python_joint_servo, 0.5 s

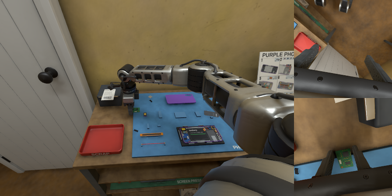R joints 74 37 -86 69 -100 80 -25, 539 -248 18, 0 0 -100, 85 -53 0, 44. L joints 115 47 -80 124 -60 102 -97, 300 150 305, 0 0 -100, 0 100 0, 110. Torso joints 414. Base. Head -35 39. Camera 110 -49 477, 63 -44 -64, -57 -82 0
right.servo_j([1.290, 0.643, -1.501, 1.209, -1.748, 1.400, -0.439])
right.gripper.move(0.044)
left.servo_j([2.005, 0.812, -1.399, 2.169, -1.039, 1.786, -1.699])
left.gripper.move(0.110)
torso.move(0.414)
base.move(0.000, 0.000, 0.000)
head.move(-0.611, 0.689)

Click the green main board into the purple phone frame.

right.servo_j([1.291, 0.647, -1.501, 1.214, -1.748, 1.401, -0.439])
right.gripper.move(0.030)
head.move(-0.609, 0.689)
